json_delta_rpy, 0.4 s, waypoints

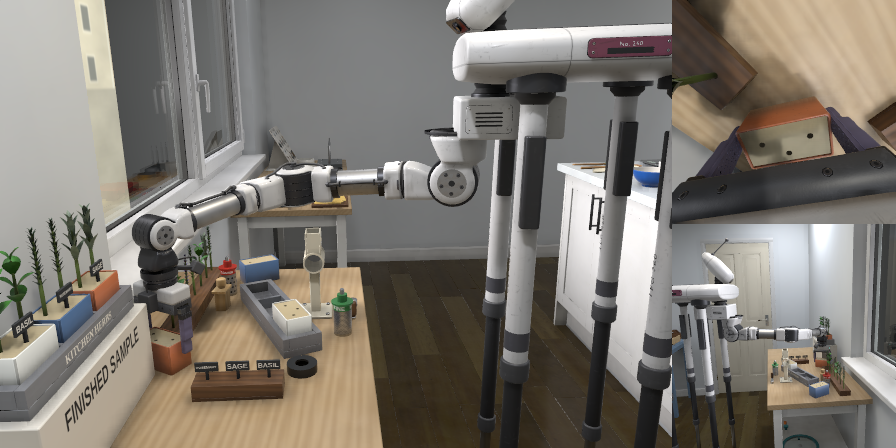R 812 274 47, 0 0 -100, -93 37 0, 100. Base. Camera 320 1207 539, 15 -96 -25, -99 -15 -3

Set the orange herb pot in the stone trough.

{"arm": {"position": {"x": -0.7, "y": -0.3, "z": 37.7}, "rotation": {"roll": -0.1, "pitch": 0.1, "yaw": 0.5}, "grip": 0.82}, "base": {"forward": -0.2, "left": -0.2, "turn_left": 0.0}}
